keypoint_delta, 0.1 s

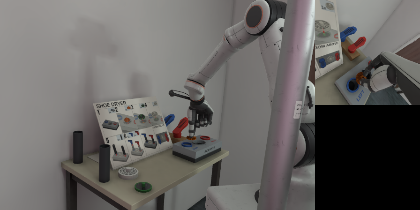R 204 361 1190, 0 100 -2, 40 1 92, 0, tips 30 51 177, 31 83 177, 8 62 106, -14 57 94, -30 54 88. Camera 481, 1 19 98, 100 -6 0

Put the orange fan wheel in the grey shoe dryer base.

R531506521498500499504500506t501505499i500496499m500500500r500500500l501500500
